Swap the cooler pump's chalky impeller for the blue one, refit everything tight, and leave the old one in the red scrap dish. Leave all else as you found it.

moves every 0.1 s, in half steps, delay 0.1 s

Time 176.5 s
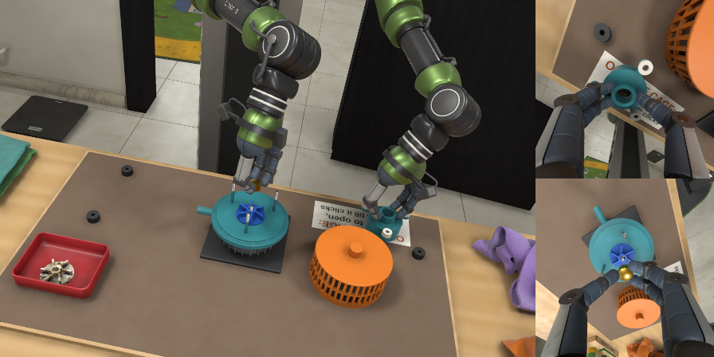C541 R514646415504600506553493585012t500484644i512513646m488513646e472579492 L581667425505600502407505464026t500522645i512479646m488479646e573580504

R499540496
R499550496
R499548496
R499542496
R501536496
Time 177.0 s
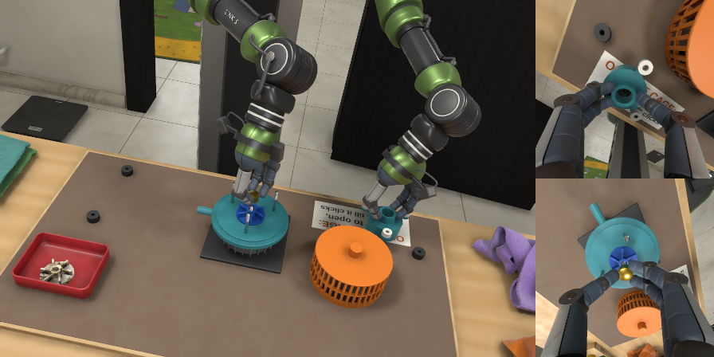C541 R514653415504600506553493585012t500484644i512513646m488513646e473579491 L581667425505600502407505464026t500522645i512479646m488479646e573580504

R501530496
R501524496
R499518496
R499514496500504500500
R499510496500528500500
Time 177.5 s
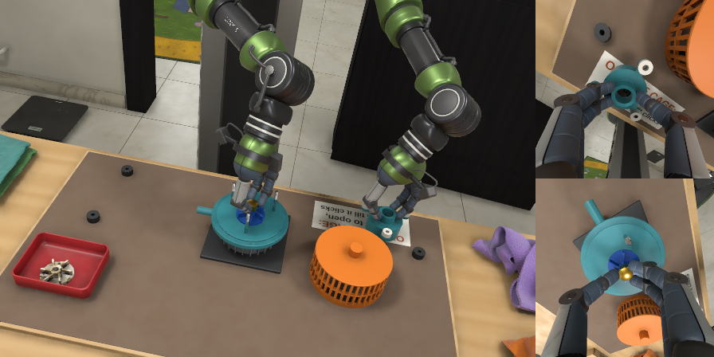C541 R514658415504600506553493585012t500484644i512514646m488513646e474578490 L581667425505600502407505464026t500522645i512479646m488479646e573580504

R501508498500556500500
R501508498500584500500
R501508498502600501500
R501508498502608501500
R501508498502610501500
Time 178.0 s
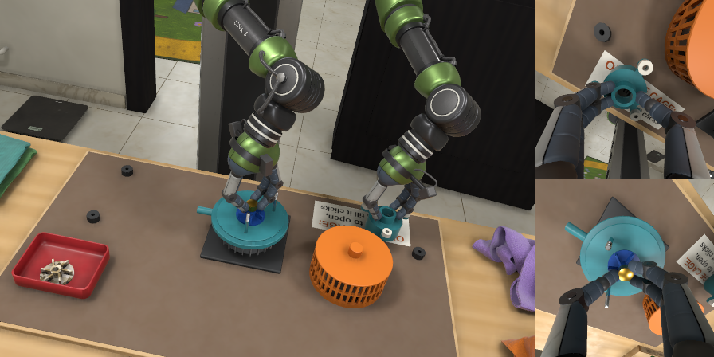C541 R513658415507600503589493546012t500484644i512513646m488513645e478576484 L581667425505600502407505464026t500522645i512479646m488479646e573580503

R501508498500612500500
R501508496502606501500
R501508496502574501500
hold
hold
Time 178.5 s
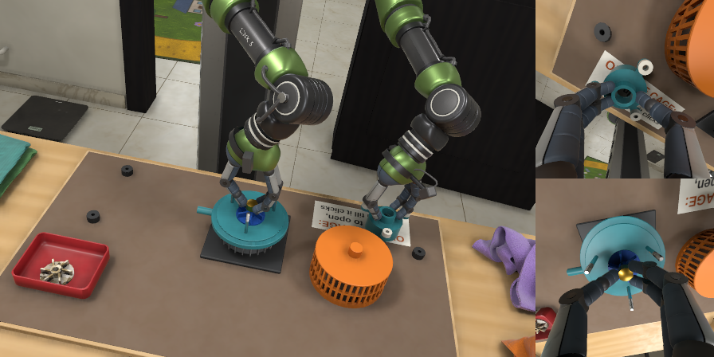C541 R513658415507600497596493475012t500484644i512513646m488513645e483570474 L581667425505600502407505464026t500522645i512479646m488479646e573580504

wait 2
Rt500503499i500497499m500498499
R502510494t500499500i500499500m500499500
Rt500498500i500502500m500501500
R502508494t500498500i500503500m500502500
R499496496m500502500
R499484496
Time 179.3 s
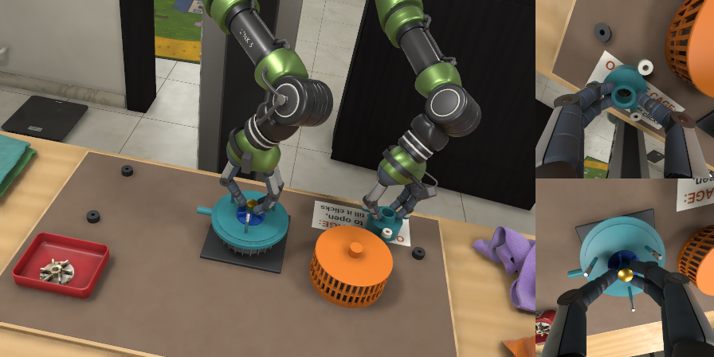C541 R513658415507600498596493473016t500482645i512515646m488515646e483570473 L581667425505600502407505464026t500522645i512479646m488479646e573580504

R499482497m500501500
R499490496i500502500m500502500
R501498496t500499501m500503501
Rt500498501i500502501
Ri500502501m500502501
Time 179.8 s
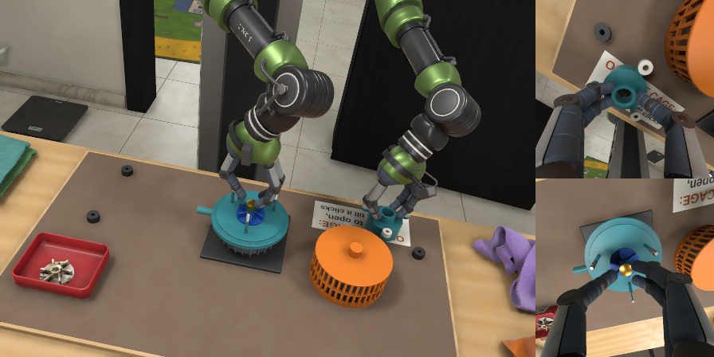C541 R513654415507600498596493473019t500481645i512518646m488517646e482571475 L581667425505600502407505464026t500522645i512479646m488479646e573580504

hold
Rm500501500
Rt500504500i500496500m500496500
Rt500505500i500495500m500495500
R500506494500496500500t500505500i500495500m500495500
R500506494500478500500t500503499i500497499m500497499
R500506494500454500500t500512495i500490496m500490496
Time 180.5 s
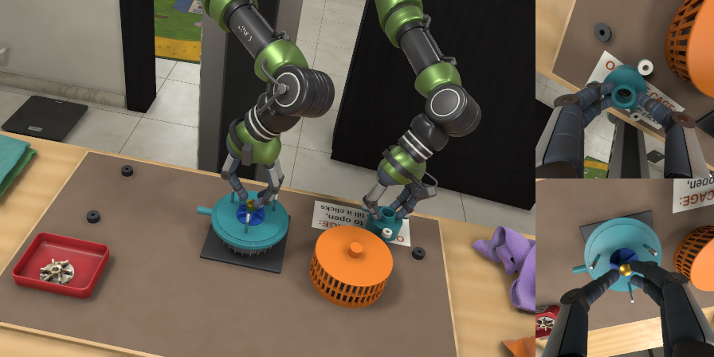C541 R513654415507600498596493475012t500485645i512514647m488514647e482571475 L581667425505600502407505464026t500522645i512479646m488479646e573580504

R502506494500422500500t500504499i500496499m500496499
R502506494500398500500t500511496i500492497m500492497
R502506492500384500500t500495503i500504502m500504502
R500506494500380500500i500504502
R501506492500378500500
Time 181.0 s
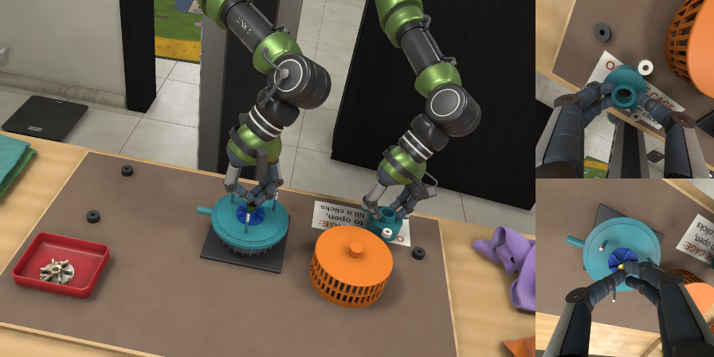C541 R514654415507600503591492541000t500492644i512509645m488509645e479575482 L581667425505600502407505464026t500522645i512479646m488479646e573580504

R500506494499378502500i500502501
R502506494497378501500
R504504495498378499500
R504504495498378499500
R504504495498384499500
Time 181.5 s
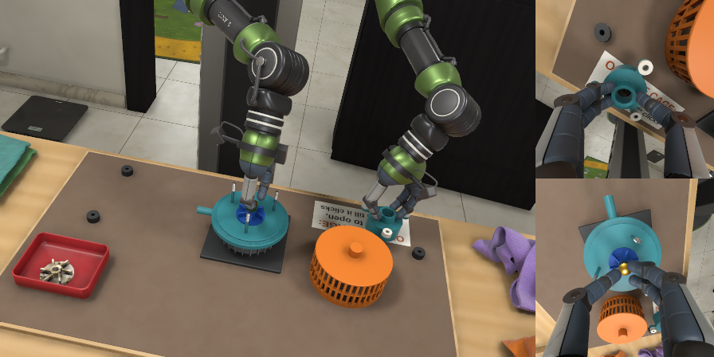C541 R514654414501600508519492598008t500487646i512512646m488512646e471579492 L581667425505600502407505464026t500522645i512479646m488479646e573580504

R501510496498420499500
R499514496498460499500
R499518496
R499518496500500500500
R499516496500514500500
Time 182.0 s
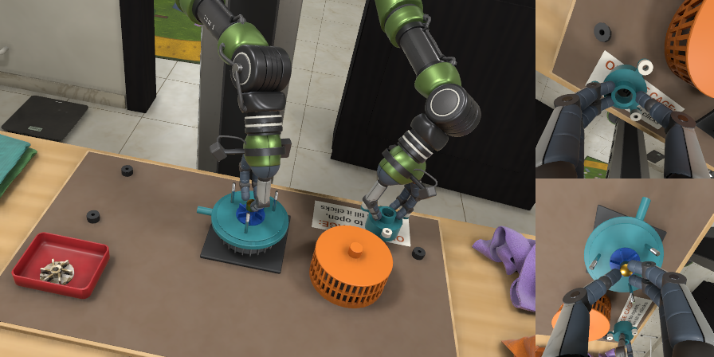C541 R514655414498600506474493596009t500487646i512513646m488512646e468580495 L581667425505600502407505464026t500522645i512479646m488479646e573580503

R499516497500532500500
R498516499503566499500
R496516499503598499500
R497516497500622500500i500501502
R497516497499634502500i500502503
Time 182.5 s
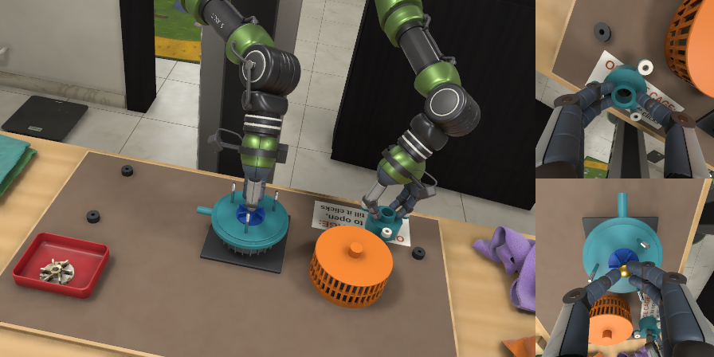C541 R514656414502600508517492598008t500486646i512511645m488512646e470580493 L581667425505600502407505464026t500522645i512479646m488479646e573580503

R499516497499640502500
R499516497499642502500
R499516497499642502500i500504503
R499516497499640502500i500505504
R499516497501640503500t500502499i500506504
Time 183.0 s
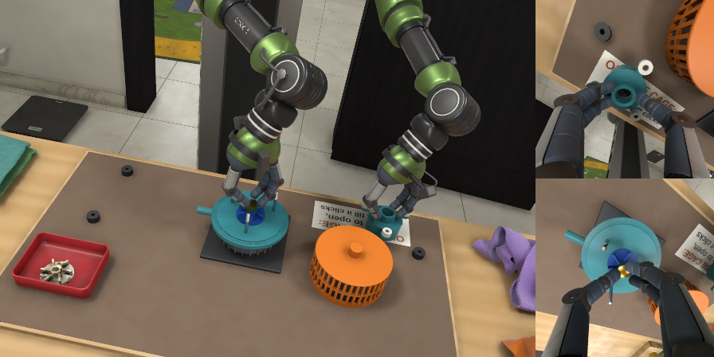C541 R514656415508600503594491532008t500485646i512509645m488512646e478575483 L581667426505600502407505464026t500522645i512479646m488479646e573580503

R499518497501640503500
R501518498501642503500i500508505
R501518498503642503500t500503499i500509505
R503514497504640501500i500502500
R505514497504640501500t500502500i500498498
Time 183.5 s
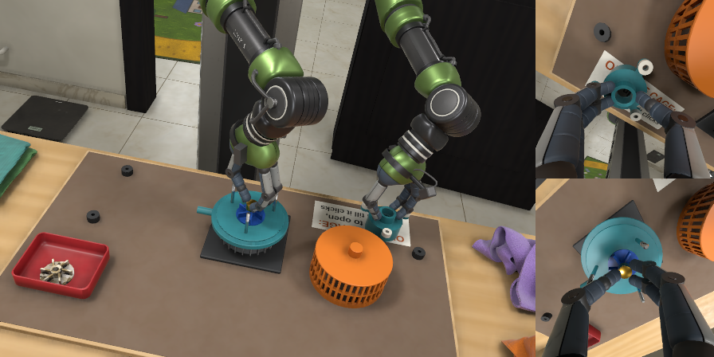C541 R513656415506600494573492432011t500486645i512516650m488512646e483569471 L581667425505600502407505464026t500522645i512479646m488479646e573580503

R506512496502640501500i500497497
R506512496502640501500
R504512493502640501500t500502501i500499499
R504512493503640499500t500501500i500497500m500499500
R504510493503640499500t500503499i500495499m500496499
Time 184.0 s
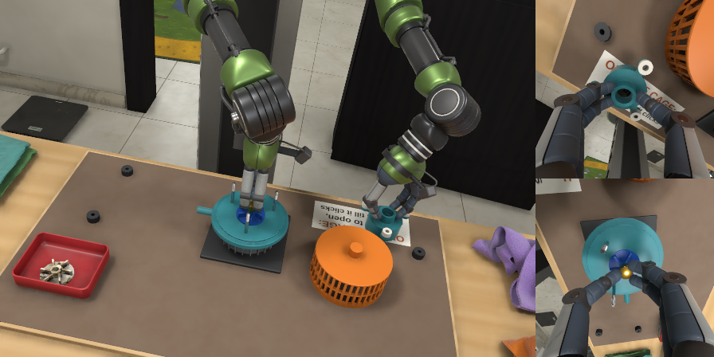C541 R514656416498600492475492403008t500487645i512513646m488513646e478570470 L581667426505600502407505464026t500522645i512479646m488479646e573580503

R504512493501640498500
R502512492501640498500
R502510494501640498500i500498499
R500510494501642498500
R500510494501640498500m500496498
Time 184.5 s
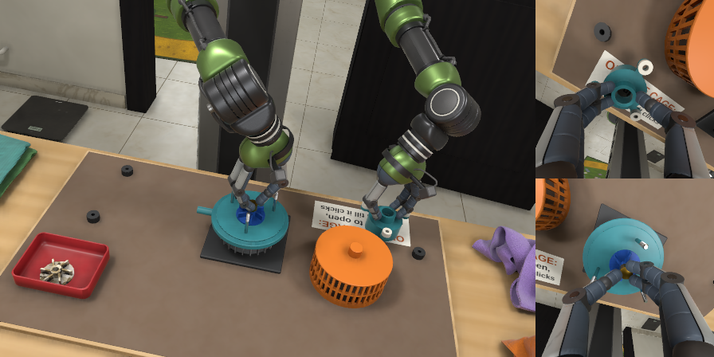C541 R515656415493600498403492476006t500488644i512510646m488513647e470576482 L581667425505600502407505464026t500522645i512479646m488479646e573580503

R500510494501636498500m500495498
R499510496500628500500
R501506496498602499500i500498499m500496499
R501498496498560499500
R503494497501508498500t500503499
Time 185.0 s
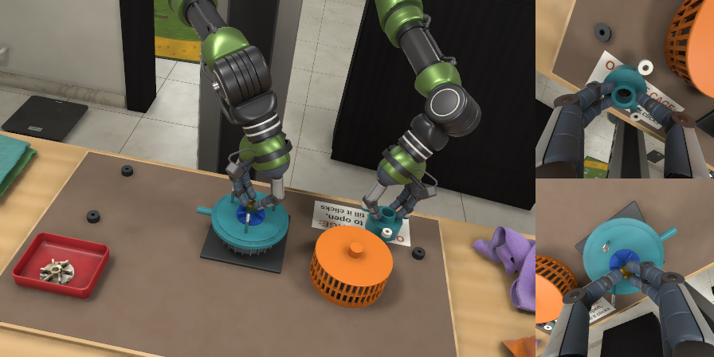C541 R514656414494600504423493564006t500488644i512510646m488512646e467580493 L581667425505600502407505464026t500522645i512479646m488479646e573580503

R503494499500458500500i500497499
R502494501500418500500t500503499m500496498
R502494501499388502500t500501500i500498499m500497499
R503498499500372500500t500496502i500502500m500501500
R503506499502366501500
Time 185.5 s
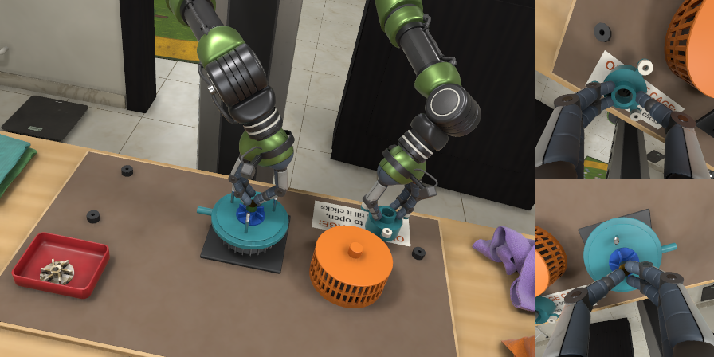C541 R515654415492600501403492522001t500491644i512509646m488509645e467580491 L581667426505600502407505464026t500522645i512479646m488479646e573580504

R501508498501366503500i500503501
R501508498499366502500
R501506498499366504500
R498506499499366504500
R498506499497366503500
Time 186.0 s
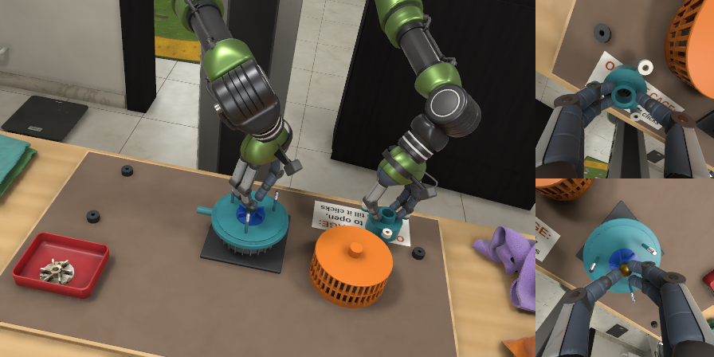C541 R514655415494599492433490427008t500487645i512512647m488512646e472575479 L581667425505600502407505464026t500522645i512479646m488479646e573580504

R496506499497366501500
R497506497497366501500
R497506495497368501500
R498506493499368502500
R498506493500366500500
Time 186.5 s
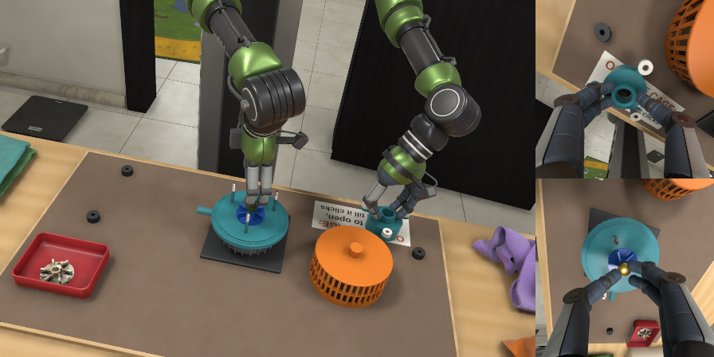C541 R514655416504599487529486405008t500487645i512512647m488512646e478572474 L581667425505600502407505464026t500522645i512479646m488479646e573580504

R498506493501366503500
R498506493503366505500
R498506493502366507500
R501506492502366507500
R501506492500366506500
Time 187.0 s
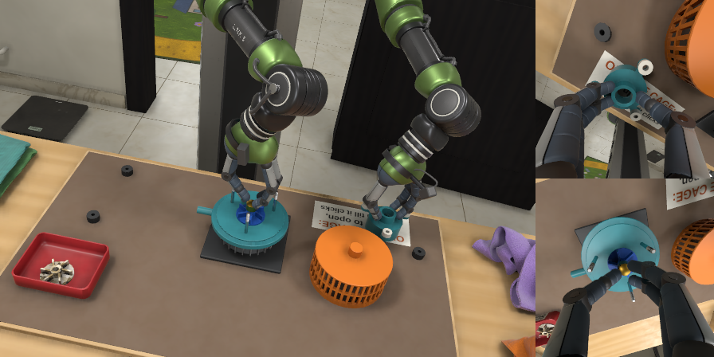C541 R513655415511599497597489478008t500487645i512512647m488512646e480572476 L581667425505600502407505464026t500522645i512479646m488479646e573580504

R501504492498366506500 Lt500492498m500507497
R500506494499366504500
R502506494497366503500
R504506495497368501500
R503506497497368501500
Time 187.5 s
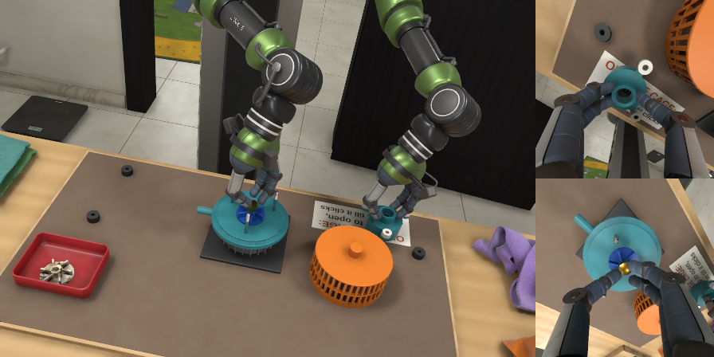C541 R514655414505600506568492573008t500487645i512512647m488512646e476577486 L581667425505600502407505464026t500523645i512479646m488479645e573580504

R501506496497370501500
R501508496498372499500
R502508494498392499500
R502508492496432499500
R502506494498470499500
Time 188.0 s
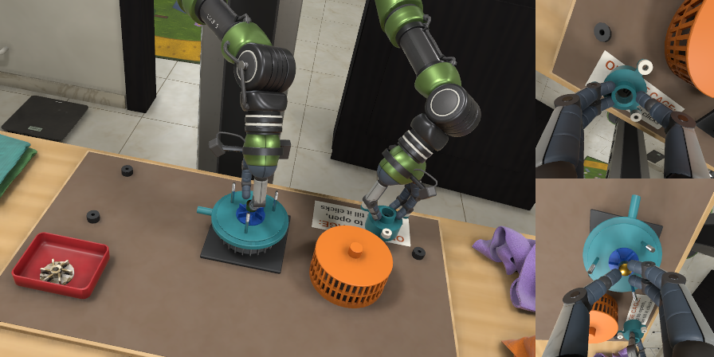C541 R514655414498600507481492598008t500487645i512512647m488512646e469580495 L581667425505600502407505464026t500523645i512479646m488479645e573580503

R499506496
hold
hold
R501512498
R501518498500502500500
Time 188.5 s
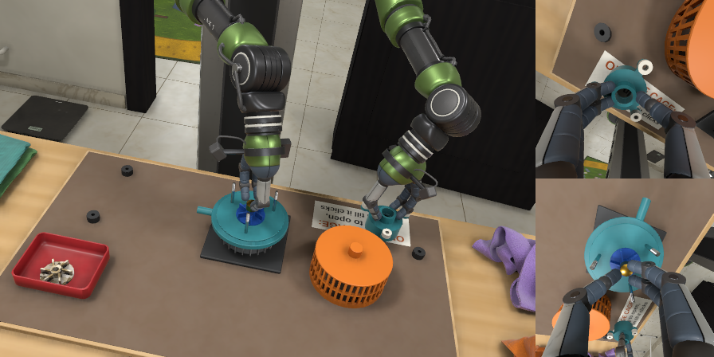C541 R514655414498600507474493596008t500487645i512512647m488512646e468580495 L581667425505600502407505464026t500523645i512479646m488479645e573580503

R499516497500514500500 Lm500506499
R499512497500530500500
R496512499502564501500
R496512499503598499500
R496512499502622501500
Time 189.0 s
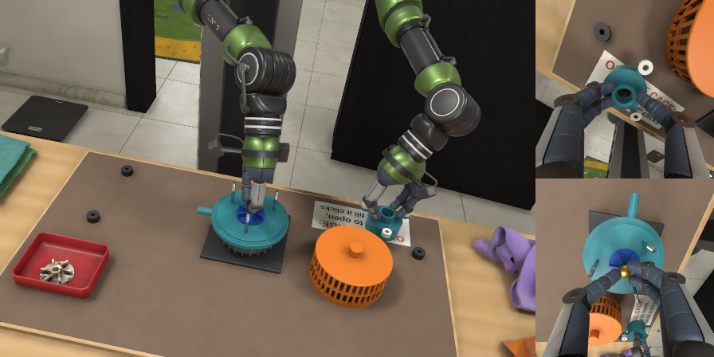C541 R514656414500600507499493600008t500486646i512511646m488512646e469580494 L581667425505600502407505464026t500523645i512479646m488479646e573580503

R496512499500634500500m500500501
R498512499499638502500i500502501
R498512499499640502500
R498512499501642503500
R500512500501642503500m500501500
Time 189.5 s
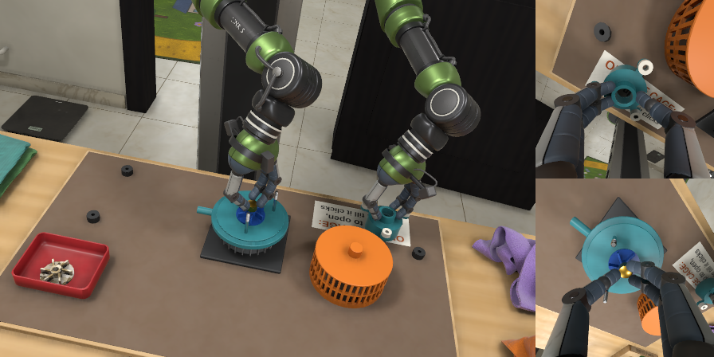C541 R513656415507600503585492552009t500486646i512511646m488512647e476577486 L581667425505600502407505464026t500523645i512479646m488479646e573580503

R500512500502640501500i500503501
R503514499502640501500t500502499
R503514499502640501500t500502500i500504502
R505514497504640501500
R505514497504640501500t500503500
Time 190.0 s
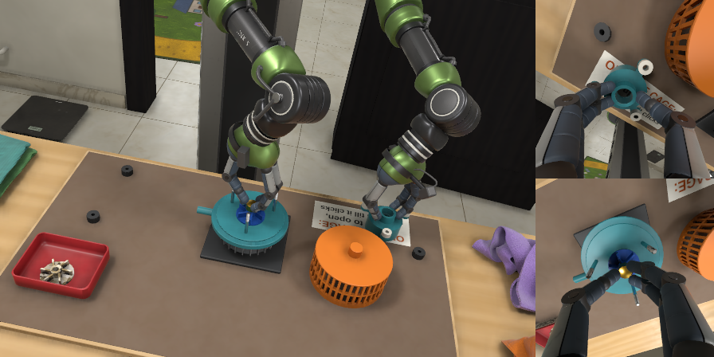C541 R513657415507600495586491449010t500485646i512511646m488512647e482570473 L581667425505600502407505464026t500523645i512479646m488479646e573580503

R506512496504640499500
R506512496503640499500t500504499
R506510496503640499500t500505499
R506510496503640499500i500499500
R506508496501640498500t500505498
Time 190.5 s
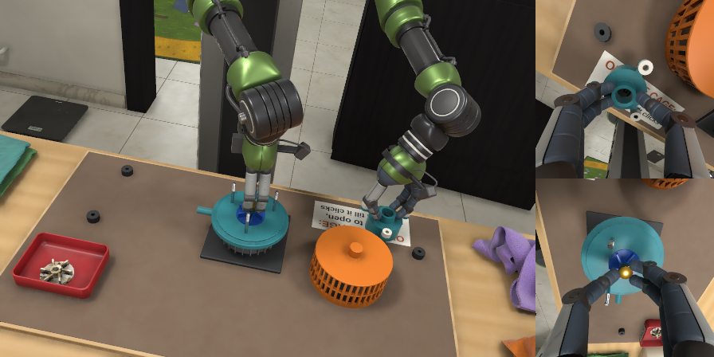C541 R514657416499600492496492400012t500485646i512515648m488513647e479569469 L581667425505600502407505464026t500523645i512479646m488479646e573580503

R504508493501640498500t500505498i500498499
R504508493501640498500t500505498
R503508490501640496500i500497498
R502508492501640496500t500505498m500498500
R501508492499640497500i500496499
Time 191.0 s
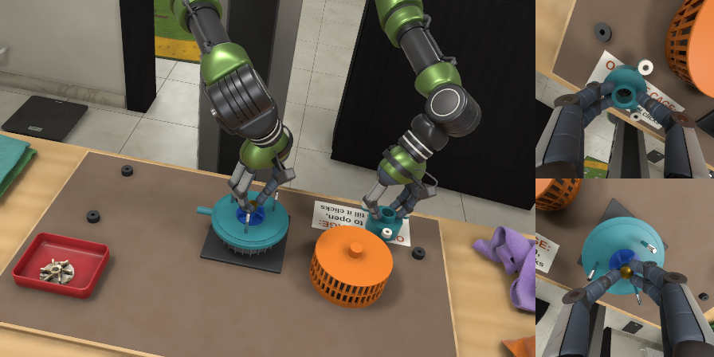C541 R515657415492600497410492456011t500486646i512515647m488514647e472575479 L581667425505600502407505464026t500523645i512479646m488479646e573580504

R501508492499640497500i500496499
R499508491499636497500m500497500
R498508493499630497500m500497499
R498504493499602497500t500505499i500496499
R499496496498560499500m500497499
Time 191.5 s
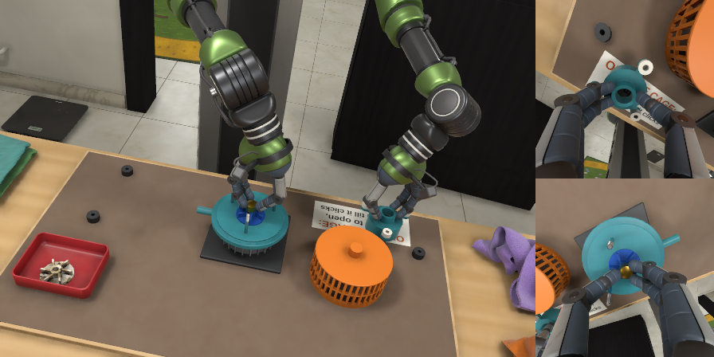C541 R514657415494600505417492555011t500486645i512514647m488513647e467580491 L581667425505600502407505464026t500523645i512479646m488479646e573580503

R501492496498506499500i500495498m500497499
R501494498500456500500m500497499
R500500500500416500500t500499500m500499500
R500502500500388500500t500497500i500501500m500501500
R503504499500374500500t500496501i500503501
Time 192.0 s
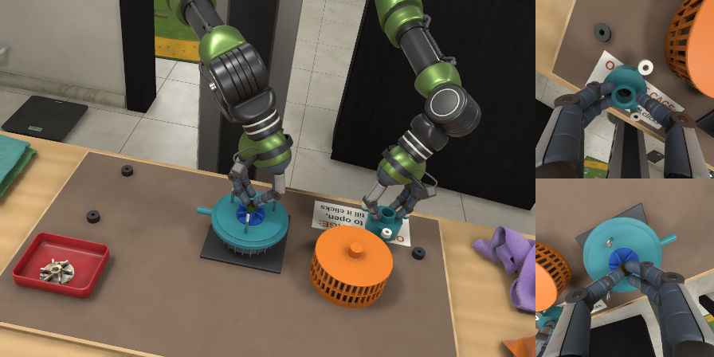C541 R514655415493600503409492540003t500490645i512509645m488511646e467580493 L581667425505600502407505464026t500523645i512479646m488479646e573580503

R503504497500368500500
R503506499500366500500
R501506498499366502500
R501506498499366502500
R499506497499366502500
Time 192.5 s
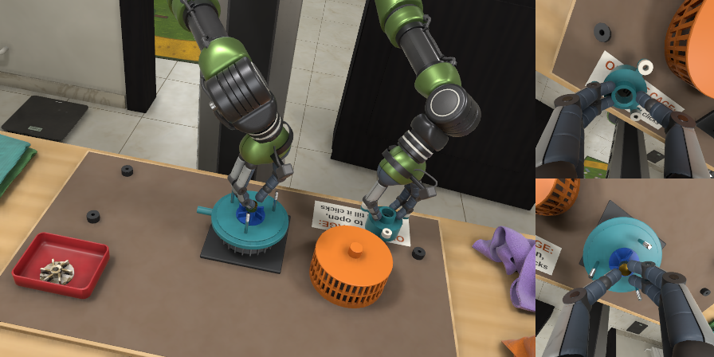C541 R514655416493600494419491443008t500487645i512512646m488512646e471576481 L581667425505600502407505464026t500523645i512479646m488479646e573580504

R499506497499366502500
R499506497499366502500
R497506497497366501500
R497506495497366501500
R497506495499366502500
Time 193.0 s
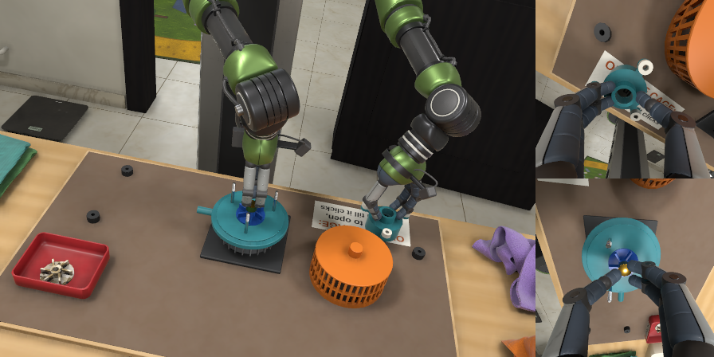C541 R514655416501599488509488401008t500487645i512512646m488512646e477571473 L581667425505600502407505464026t500523645i512479646m488479646e573580504

R500506494501366503500
R498506493501368503500
R498506493503368503500
R499506491503366505500
R501506492501366504500
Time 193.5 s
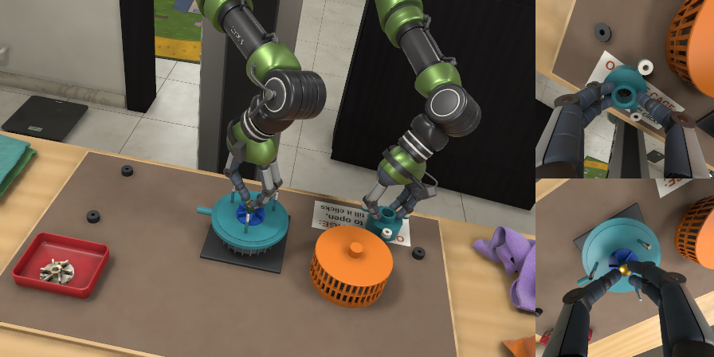C541 R513655415510599495590489458008t500487645i512512646m488512646e481571475 L581667425505600502407505464026t500523645i512479646m488479646e573580504

R500506494501366504500
R500506494499366504500
R500504494499366504500
R502506494497366503500
R502506494497366501500
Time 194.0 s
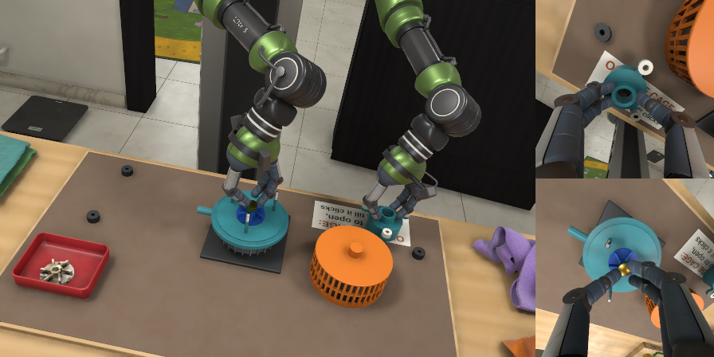C541 R513655415507600505582492557008t500487645i512512646m488512646e477576484 L581667425505600502407505464026t500523645i512479646m488479646e573580504

R502506494498366499500
R502506494498370499500
R504508495498374499500
R504508495498392499500
R502508494498432499500
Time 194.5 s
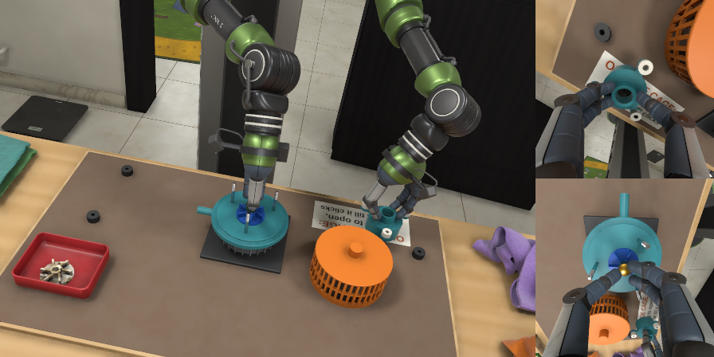C541 R514655415500600508495492600008t500487645i512512646m488512646e470580494 L581667425505600502407505464026t500523645i512479646m488479646e573580503

R499506496498470499500
R499506496
hold
hold
R501512498
R501518498500502500500
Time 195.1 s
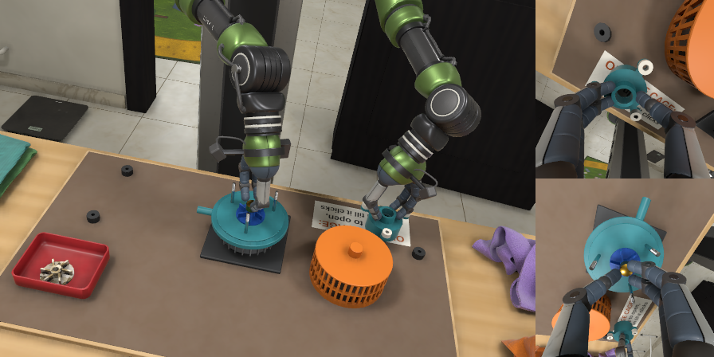C541 R514655414498600507475493596008t500487645i512512646m488512646e468580495 L581667425505600502407505464026t500523645i512479646m488479646e573580503

R499518497500514500500
R499518497500530500500i500500501
R499518497502564501500
R498516499502596501500i500501502
R499516497500622500500i500502503
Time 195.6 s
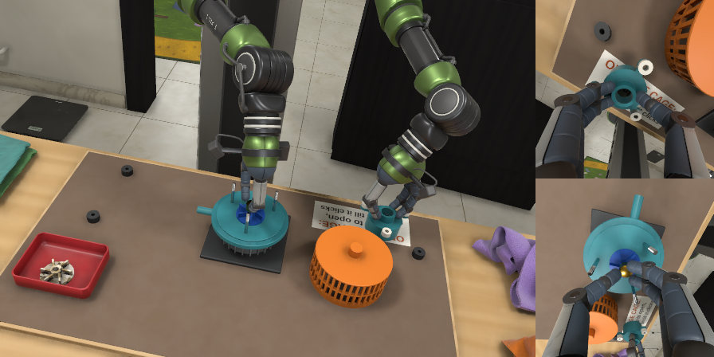C541 R514656414499600507492493599008t500487646i512511645m488512646e469580494 L581667426505600502407505464026t500523645i512479646m488479646e573580503

R497516497500634500500
R496512501500640500500
R496512501499640502500
R497512501501640503500
R499514502501640503500i500501500
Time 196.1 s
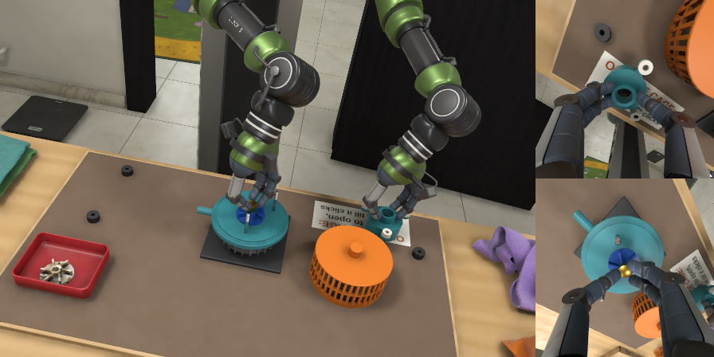C541 R513657414507600504579492561009t500486645i512512647m488512646e476577486 L581667425505600502407505464026t500523645i512479646m488479646e573580503

R499514502502640501500
R502514501502640501500
R502514501504640501500t500501500
R504514499504640499500
R505514497504640499500t500502500
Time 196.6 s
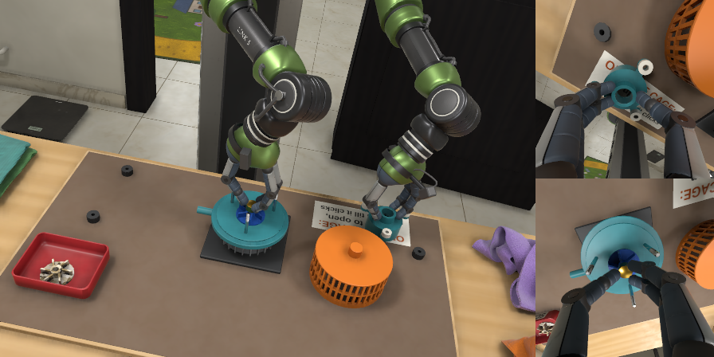C541 R513657415507600495591492459010t500485646i512513647m488512646e483570473 L581667425505600502407505464026t500523645i512479646m488479646e573580503

R505512497503640499500t500503500i500499500
R506512496503640499500
R506512496503640499500
R506510496503640499500t500504499
R506510496503640499500t500505499
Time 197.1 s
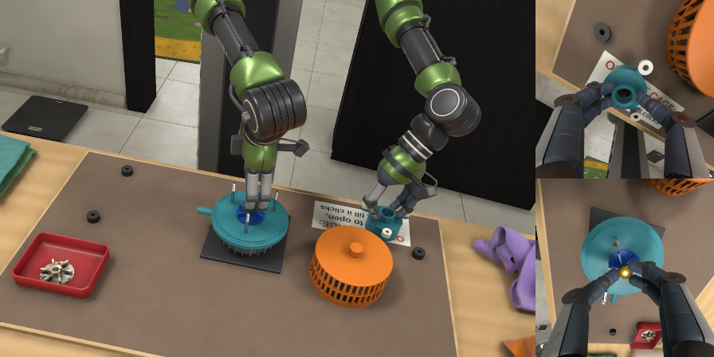C541 R514657416500600491507492401011t500484646i512513647m488513646e479569469 L581667425505600502407505464026t500523645i512479646m488479646e573580504

R504510493503640499500
R504510493501640496500m500499500
R502510492501640496500t500505498i500499499
R502510494501640498500t500506498
R500510494501640498500m500498500
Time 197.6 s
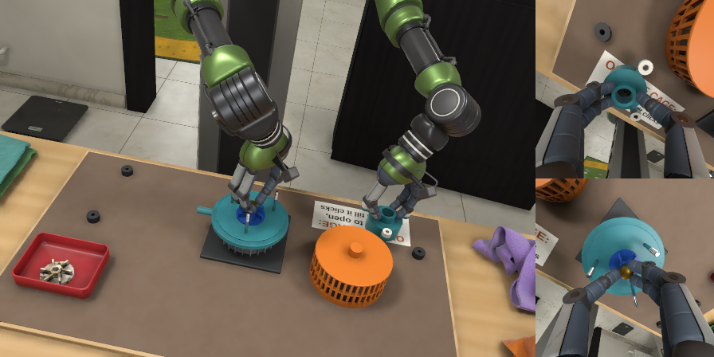C541 R515657415493600496416492447011t500485646i512513647m488514647e472575479 L581667425505600502407505464026t500523645i512479646m488479646e573580504

R501510492499640497500m500497500
R500508494498636499500
R498508493498630499500
R499504496499602497500t500506498i500498500m500496499
R499496496499558497500
